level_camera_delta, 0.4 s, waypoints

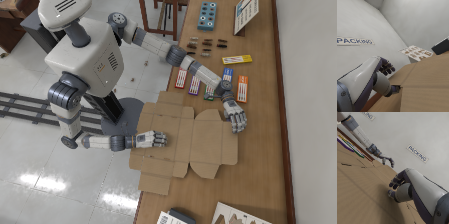R -55 855 248, 74 67 3, 66 -74 12, 7, tips 16 39 124, 21 61 125, 4 62 125, -12 61 122, -27 64 109. L 287 795 277, 11 54 -83, -7 84 54, 44, tips 15 -17 124, 21 -76 125, 3 -76 125, -12 -77 122, -27 -79 109. Base. Camera 1676, -3 90 42, 100 3 0

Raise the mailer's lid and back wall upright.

R501517501500500501517t504483503i501501501m500500500r500500500l499500500 L501500500500500500499t500500501i500500500m500500500r500500500l500500500 B500500500
